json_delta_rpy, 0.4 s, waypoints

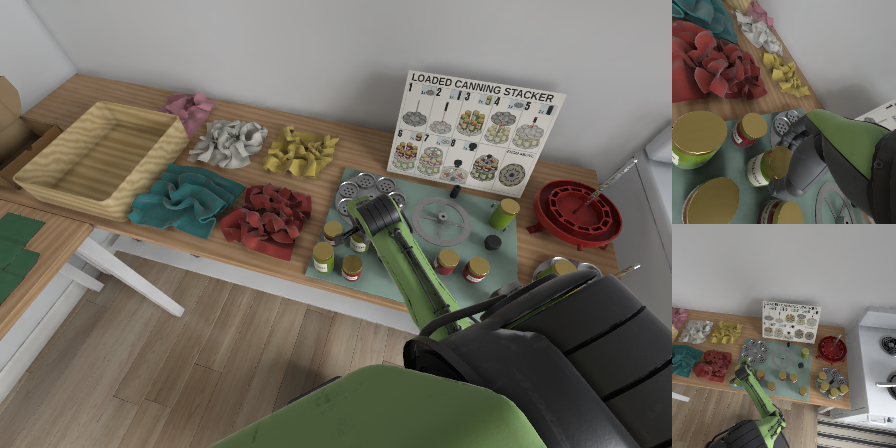R 462 -264 93, -7 -14 -99, 99 -15 -5, 47, tips 15 15 125, 24 77 126, 6 77 126, -10 40 66. Base. Head -25 57. Camera 113 -30 763, 49 -23 -84, -42 -91 0

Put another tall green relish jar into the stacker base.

{"arm": {"position": {"x": 0.1, "y": 0.3, "z": 0.0}, "grip": 0.29, "thumb": {"thumb_x": 1.2, "thumb_y": 18.9, "thumb_z": -3.2}, "index": {"index_x": -0.9, "index_y": -10.8, "index_z": -2.1}, "middle": {"middle_x": 0.0, "middle_y": -10.3, "middle_z": -3.1}, "ring": {"ring_x": 0.0, "ring_y": 0.0, "ring_z": -2.5}}, "base": {"forward": 0.6, "left": 0.0, "turn_left": 0.0}, "head": {"pan": 0.5, "tilt": -0.7}}
